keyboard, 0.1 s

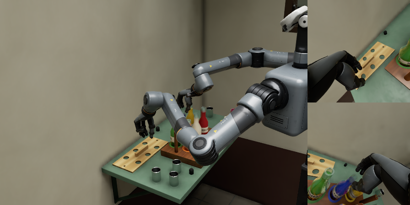R 115 752 1573, -11 98 14, -53 -17 83, 32, tips 17 23 123, 26 71 125, 6 71 124, -13 40 64. L -71 798 1397, 13 99 -11, 68 -17 -71, 26, tips 17 -26 123, 25 -69 125, 6 -68 124, -13 -40 67. Base. Camera 960, -2 41 91, 100 5 0

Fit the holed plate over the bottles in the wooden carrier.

R> d12 r10 w14 q1 L> a4 f15 w18 k1 q3 l1
